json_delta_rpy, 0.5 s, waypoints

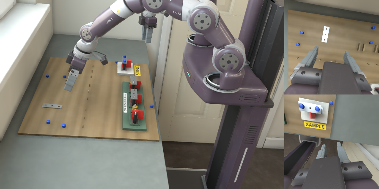R 288 -367 145, 0 1 -100, 34 -94 -1, 36. L 605 53 110, 33 -3 -94, -6 -100 1, 86. Base. Camera 448 1184 759, -9 -85 -52, -99 5 11

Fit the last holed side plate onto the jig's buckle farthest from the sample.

{"right": {"position": {"x": 0.0, "y": 0.1, "z": 0.0}, "rotation": {"roll": 0.0, "pitch": 0.1, "yaw": 0.0}}, "left": {"position": {"x": 65.8, "y": 31.6, "z": -20.9}, "rotation": {"roll": 0.2, "pitch": 1.3, "yaw": -0.6}}, "base": {"forward": 0.0, "left": -0.1, "turn_left": 0.0}}
